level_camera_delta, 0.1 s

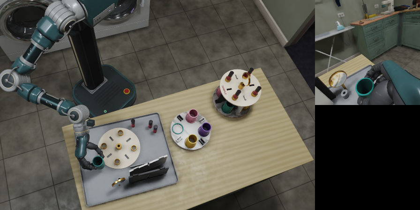R -175 1248 295, 64 66 -39, -52 -1 -86, 39, tips 16 19 124, 21 73 125, 4 73 126, -13 66 122, -27 68 110. Base. Camera 2175, 6 91 42, 100 -7 0

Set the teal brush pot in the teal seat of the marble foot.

R553501510500494500485t500521495i500486497m500492498r500498499l500500500 B500500500
